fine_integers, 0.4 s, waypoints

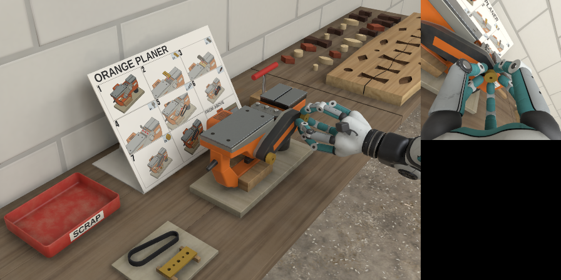R 649 -477 154, 100 -1 0, -1 -100 -3, 31, tips 0 -24 146, 22 -7 146, 14 19 147, -14 19 146, -22 -7 147. Base. Camera 238 385 698, 53 -65 -54, -78 -63 0
64865,-47671,15365,-22071,487,-22112,3113,0,-2364,14642,2155,-740,14598,1364,1874,14652,-1429,1912,14622,-2236,-724,14657,0,0,0

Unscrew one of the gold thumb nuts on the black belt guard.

64856,-47668,15352,-16938,8001,-17156,3091,0,-2338,14646,2156,-741,14607,1357,1869,14611,-1431,1927,14618,-2175,-727,14646,-5,-3,-1
